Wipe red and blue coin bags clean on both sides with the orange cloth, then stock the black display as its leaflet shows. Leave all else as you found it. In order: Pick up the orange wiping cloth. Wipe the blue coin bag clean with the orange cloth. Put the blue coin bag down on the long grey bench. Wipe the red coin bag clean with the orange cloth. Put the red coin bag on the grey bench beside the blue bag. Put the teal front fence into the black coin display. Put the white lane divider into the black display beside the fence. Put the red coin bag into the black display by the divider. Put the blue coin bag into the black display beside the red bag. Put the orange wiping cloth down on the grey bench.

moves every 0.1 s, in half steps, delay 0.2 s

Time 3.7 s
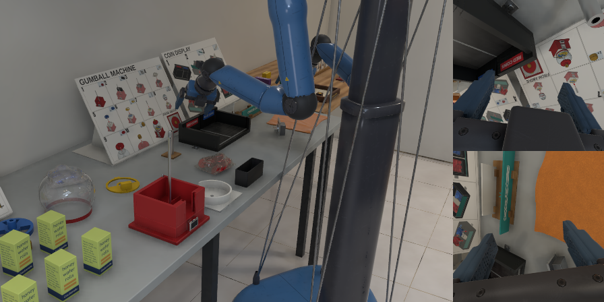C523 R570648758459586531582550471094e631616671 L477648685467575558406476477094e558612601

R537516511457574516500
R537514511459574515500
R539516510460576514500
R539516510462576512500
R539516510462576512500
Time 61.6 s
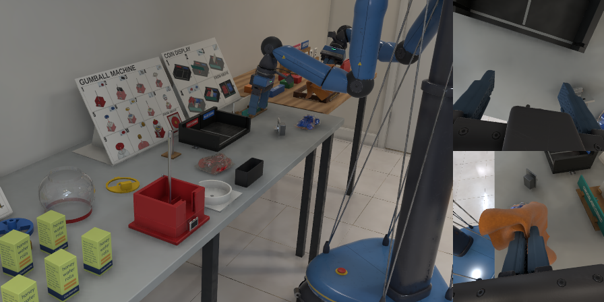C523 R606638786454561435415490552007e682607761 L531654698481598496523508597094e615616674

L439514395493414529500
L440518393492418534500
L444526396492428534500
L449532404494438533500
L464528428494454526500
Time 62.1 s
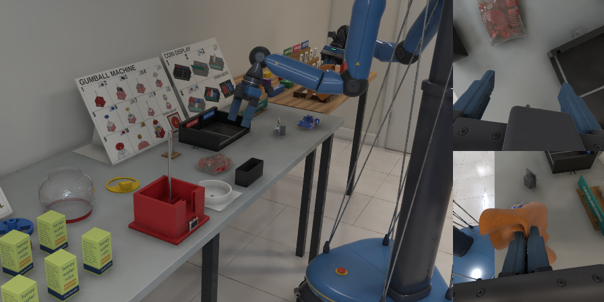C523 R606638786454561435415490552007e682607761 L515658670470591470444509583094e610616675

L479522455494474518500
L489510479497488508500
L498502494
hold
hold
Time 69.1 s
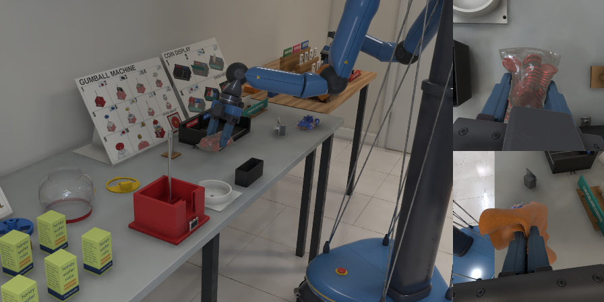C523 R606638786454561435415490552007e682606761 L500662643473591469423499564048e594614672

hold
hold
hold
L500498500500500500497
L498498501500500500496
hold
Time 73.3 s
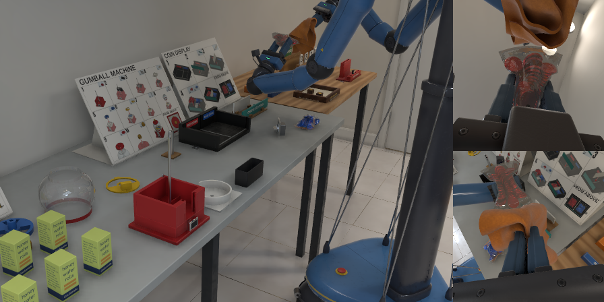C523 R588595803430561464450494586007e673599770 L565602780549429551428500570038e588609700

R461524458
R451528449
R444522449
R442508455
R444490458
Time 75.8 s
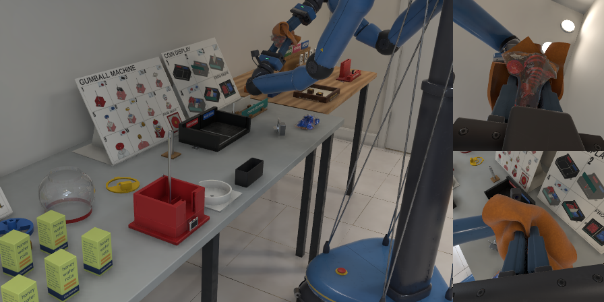C523 R561595776430562464450494586007e660597759 L564602779549429551428500569033e587609699

R542530554 L503496501500500500496
R544530549
R539526536
R510508509
R480488482
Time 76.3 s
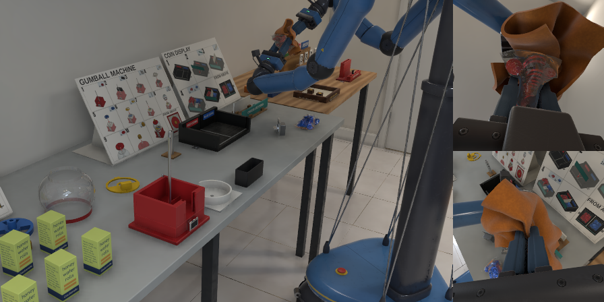C523 R571601788430562464450494586007e667600762 L565602780549430551428501569030e588609699

R462478461
R457474453
R461472447 L502498499
R470476449
R497492473
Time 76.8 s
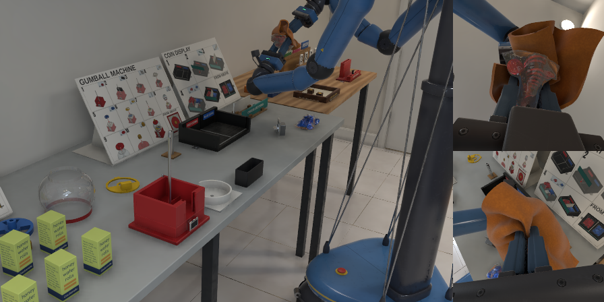C523 R562596779430562464450494587007e661597760 L564602779549429551428501569030e588609699

R523508499
R542522524
R553530539
R553532549
R548526554
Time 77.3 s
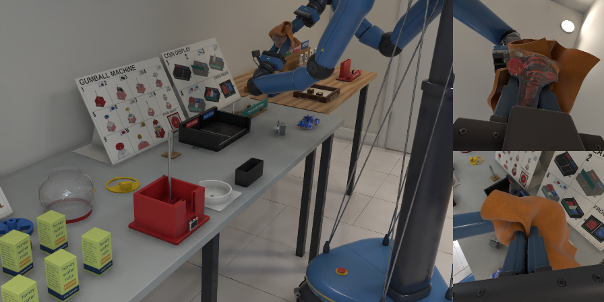C523 R568598780430561464450494587007e666600759 L565602779549430551428500570030e588609699

R544510555
R547492556
R550478559
R550470559
R541474548
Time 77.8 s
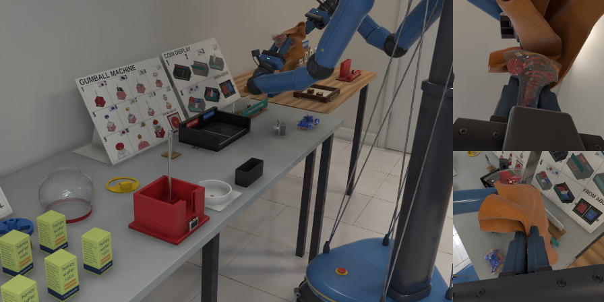C523 R582599796430562464450494587007e672600766 L565602780549430551428500570029e588609699

R528482532
R513490516
hold
hold
hold
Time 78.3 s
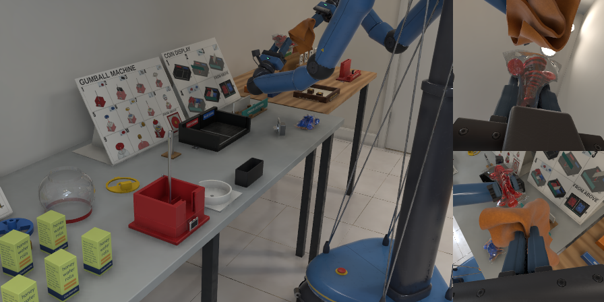C523 R589595804430562464450494586007e673598771 L565602780549430551428501570029e588609699

hold
hold
hold
hold
hold
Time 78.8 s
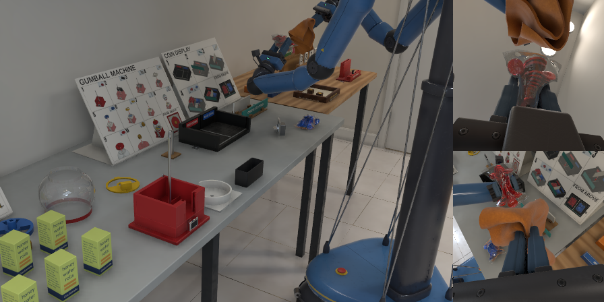C523 R588595804430562464450494586007e673598771 L565602780549430551428501570029e588609699

hold
hold
hold
hold
hold
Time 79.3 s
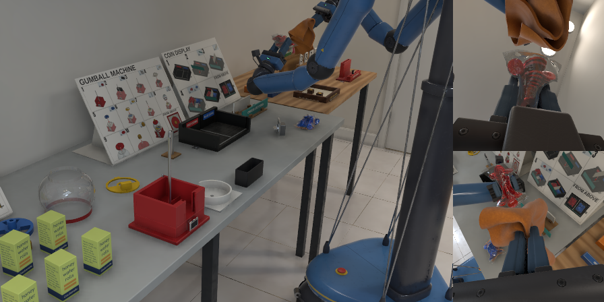C523 R588595804430562464450494586007e673598771 L565602780549430551428501570029e588609699

hold
hold
hold
R513508510 L506506504501496513500
R528522521500498500500 L514518507502488525500
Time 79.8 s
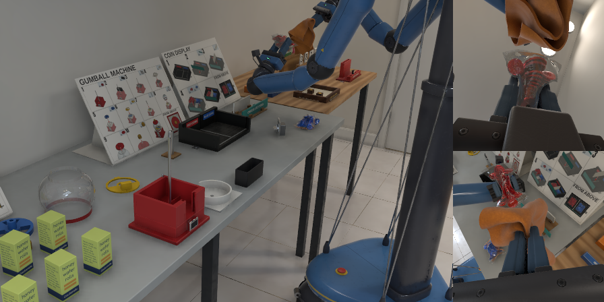C523 R588595804430562464450494586007e673598771 L565602780549430551428501570029e588609699

R550542531 L525532513505480543500
R565560538497498499500 L534544519508474562500
R571578536495496498500 L536552520513472573500
R570590527495496498500 L536560518515474578500
R565600516494496496500 L532560515518480581500
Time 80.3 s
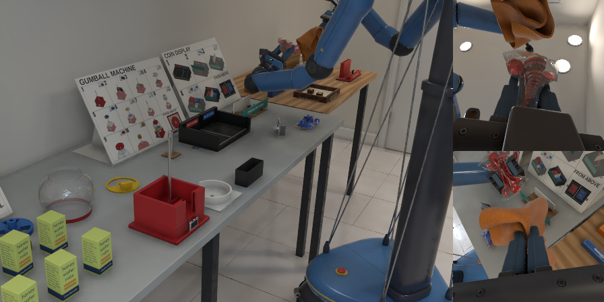C523 R602609812432561461448496585007e681601771 L572612784566453559425461553029e587609699

R557604507494498496500 L530560514521486582500
R548608495495498498500 L527562513523494581500
R540608486496498500500 L524562510526500583500
R522604474496498502500 L522560511529506581500
R505596465497496503500 L523560508528512579500
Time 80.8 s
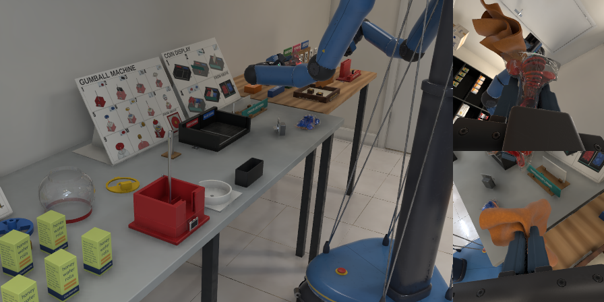C523 R617638813433560455445501584007e689606766 L580629787579498561474408531029e589610698

R496568469500496504500 L519556505528518577500
R493542479 L517556504528524577500
R495520489498500501500 L514556503529530575500
R500504496498500501500 L513556501528536573500
L515554500525540572500
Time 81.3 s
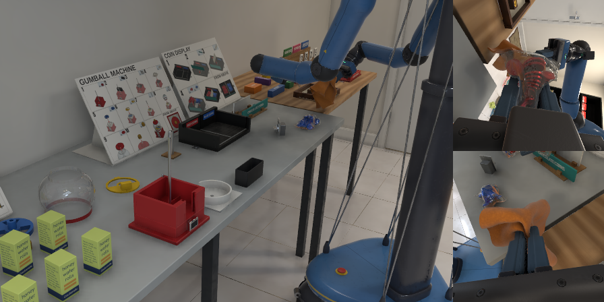C523 R617655806433557453443500582007e690608762 L585646789575541551548412500029e592610699

L515550500524544568500
L514548498522548564500
L515546500520552565500
L518542501519556561500
L518540501515558557500
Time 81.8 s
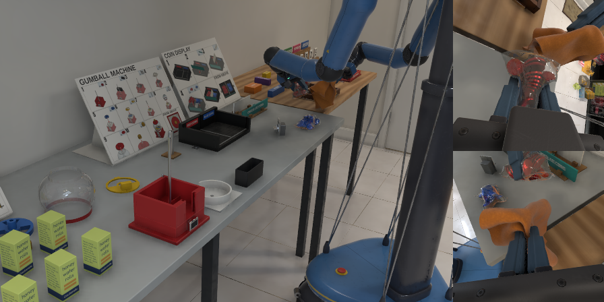C523 R617655806432557453443500582007e691608762 L589661789556575535580462453029e597611700

L517542499512554549500
L515544500510544539500
L511548500505528524500
L504548498503512512500
L499542498500504504500
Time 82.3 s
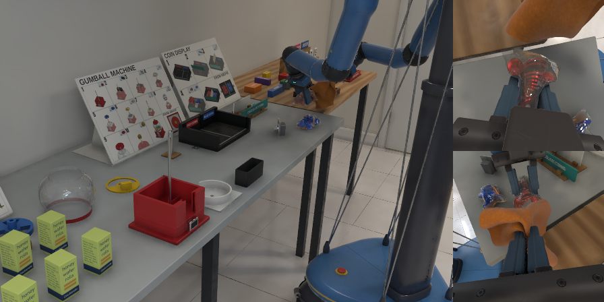C523 R617655806432557453443500582007e691608762 L593673789535591524558499419029e602611702

L500534500
L501522502
L500510500
L502502499
hold
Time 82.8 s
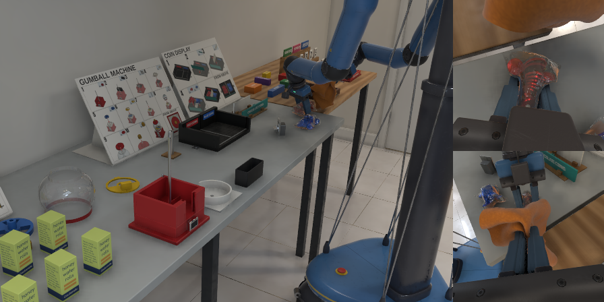C523 R617655806432557453443500582007e691608762 L593682789533591523557500418029e602611703

hold
hold
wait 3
R490512491500498500500
R475528482
R463544472
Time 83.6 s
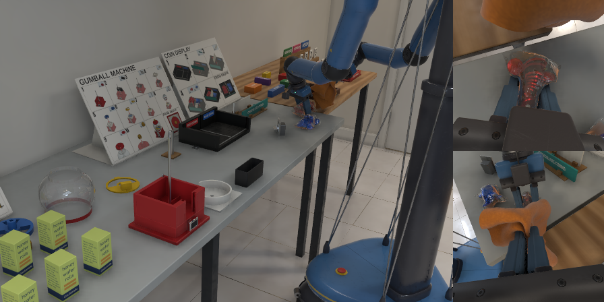C523 R616656805432557453443500582007e690608762 L593682789533591523557500418029e602611703

R454556467
R455562469
R458558476499500498500
R455540491 L500500500
R451520503
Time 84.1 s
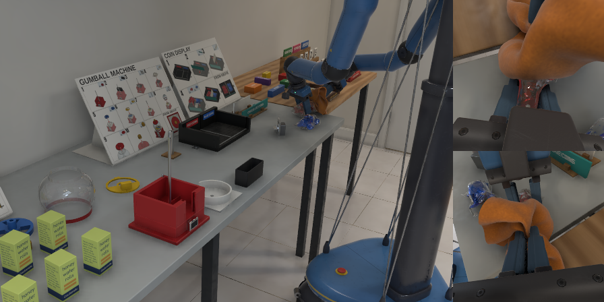C523 R604671798433557452442500582007e684605764 L593682789533591523557500418029e602611703

R454502489
R461490469 L501496502502500499500
R490490450 L503496501
R519494442
R540506460 L507496506502502499497
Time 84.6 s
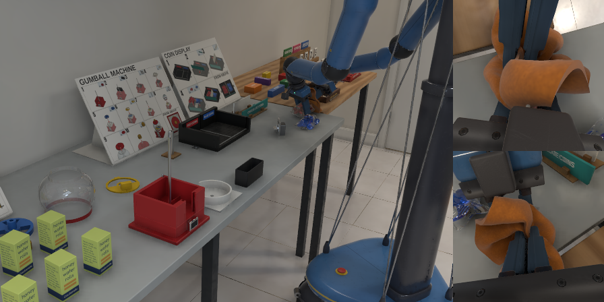C523 R595672794433558454443500582007e679604764 L592682789533592523557500418029e602611703

R546518490496496502500 L503494507502500499509
R526518522
R497512545
R469502539 L500498504500500500497
R453492517
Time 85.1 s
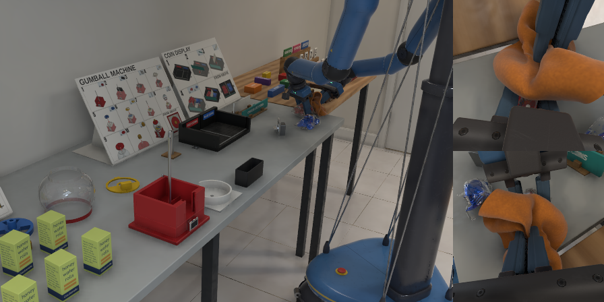C523 R602674795433556452442500581007e682605765 L593682789533591523557500418029e602611703

R464484480
R487484453
R518494445 L504498498502500499509
R540504455 L505496502502500499497
R545516488
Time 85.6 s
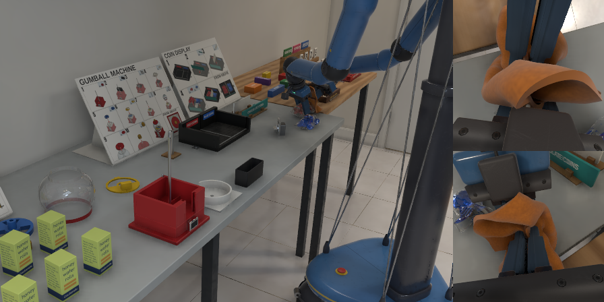C523 R596671792433558454443499582007e681606761 L593682789533591523557500418025e602611703

R533520523
R502514542
R473504544
R457492516
R458484483
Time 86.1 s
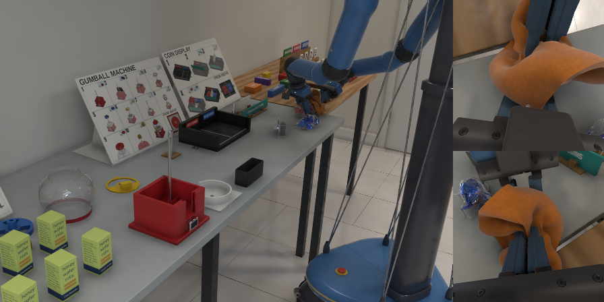C523 R600674797433556452442500581007e679602768 L593682790533591523557500418023e602611703

R484486457 L501498497
R514490444
R539504458
R549516482
R535520516
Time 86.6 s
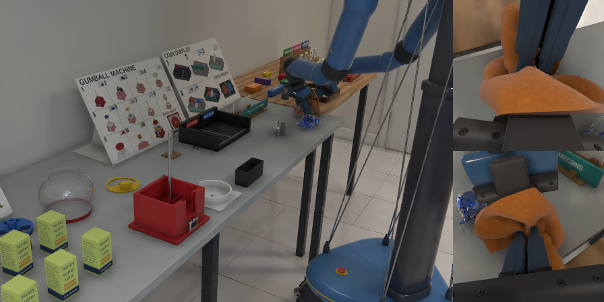C523 R598671790432558454443499582007e683608759 L593682788534591523557500418024e602611703

R507516543
R476504542
R456494525
R459486489
R477484460
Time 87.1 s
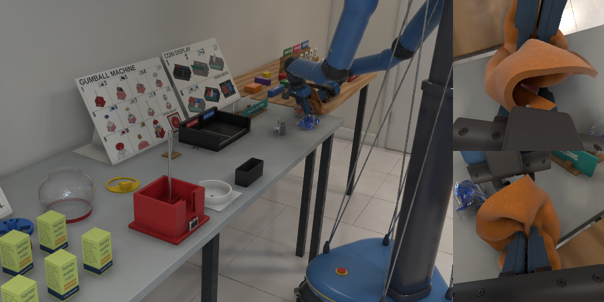C523 R597674798433557452442500581007e677601769 L593682790533591523557500418023e602611703

R511490448
R538500450
R545514479
R540520514
R512516538
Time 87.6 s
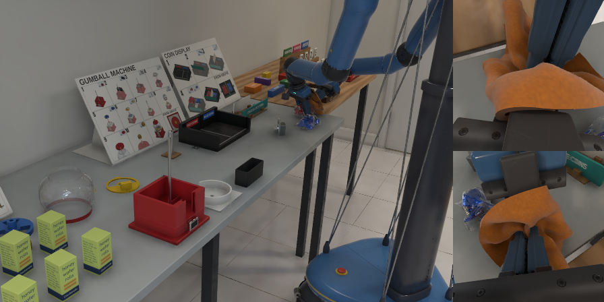C523 R601672790432557453443499582007e684608758 L593682789533591523557500418023e602611703

R479508548
R459494526
R455486495
R477486464
R506488446
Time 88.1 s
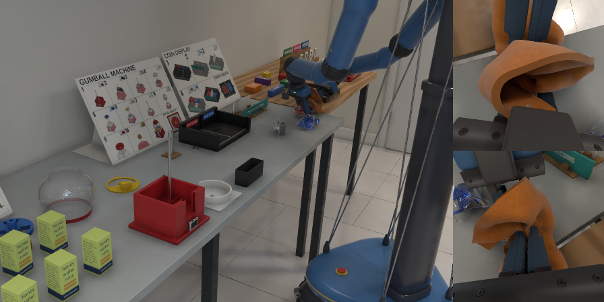C523 R595673797433557452442500581007e677601768 L593682790533591523557500418023e602611703

R534500451
R549512473
R539518510
R516516539
R484508546
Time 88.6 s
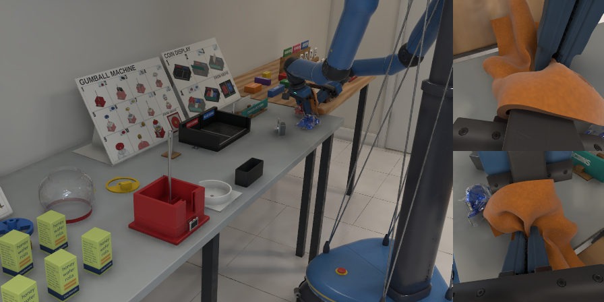C523 R602673791432557453442499582007e684608759 L593682789533591524557500418023e602611703

R459498532
R456486499
R471482467
R503488449
R531498448
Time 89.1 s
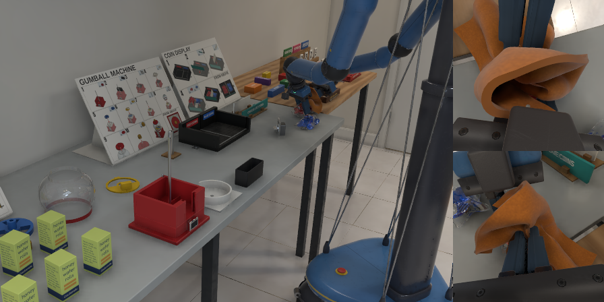C523 R594672795433558453442500582007e678603766 L593682789533591523557500418023e602611703

R545512473
R545518505
R531508533
R517490547
R520464544
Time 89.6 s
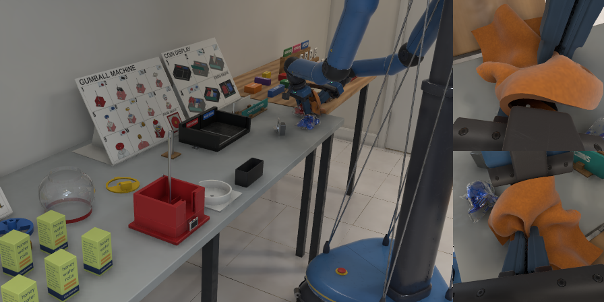C523 R604673793433557452442500582007e684607761 L593682789533591524557500418023e602611703

R533446534
R543438532
R547440530
R539452527
R528466521
